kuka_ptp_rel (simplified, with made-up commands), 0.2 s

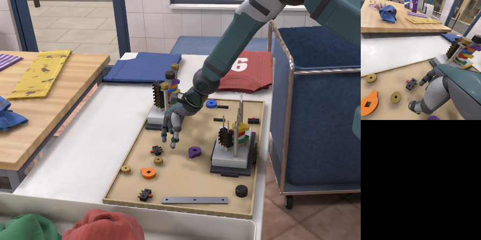R joints 54 52 96 0 48, 460 -482 53, 41 20 -89, -2 -97 -23, 30, tips 15 16 124, 15 78 125, 6 44 74. Torso joints 695. Base. Camera 932 547 805, -38 -77 -52, -88 48 -5

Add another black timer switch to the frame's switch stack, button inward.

PTP_REL {A1 -0.10, A2 1.27, A3 -0.55, A4 -0.69, A5 0.09}
GRIP(29.9)
